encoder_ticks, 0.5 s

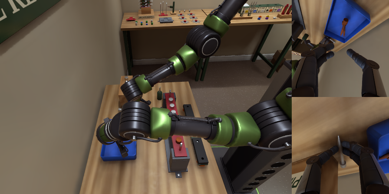R joints -19 30 39 -37 -89 -42, 600 -125 19, 18 -5 -98, 31 95 1, 8, tips 0 -13 145, 12 12 146, -12 12 146. L joints -1 13 89 14 -58 -142, 641 110 190, 14 -60 -79, 91 39 -14, 31, tips 0 25 146, 12 -24 147, -12 -23 146. Torso joints 809. Base. Camera 513 455 684, 2 -72 -69, -100 1 -3
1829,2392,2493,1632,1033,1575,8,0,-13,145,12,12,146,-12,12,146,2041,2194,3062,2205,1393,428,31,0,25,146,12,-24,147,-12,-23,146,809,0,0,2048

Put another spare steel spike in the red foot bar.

1816,2350,2566,1635,1002,1567,0,0,1,139,12,0,142,-12,0,142,2041,2194,3062,2204,1393,429,31,0,25,146,12,-25,147,-12,-23,146,809,0,0,2048
